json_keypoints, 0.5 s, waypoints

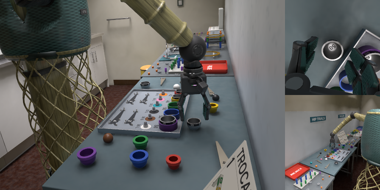R 811 -367 58, 0 0 -100, -97 -26 0, 70. Base. Camera 919 -1125 431, -34 87 -35, 94 33 -9
{"arm": {"points": [810.7, -367.1, 178.1, 854.1, -355.6, 58.1, 767.4, -378.6, 58.0]}, "base": [0.0, 0.0, 0.000]}

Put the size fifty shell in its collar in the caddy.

{"arm": {"points": [810.8, -366.6, 162.5, 854.3, -355.1, 42.6, 767.7, -378.2, 42.4]}, "base": [0.2, 0.0, 0.000]}
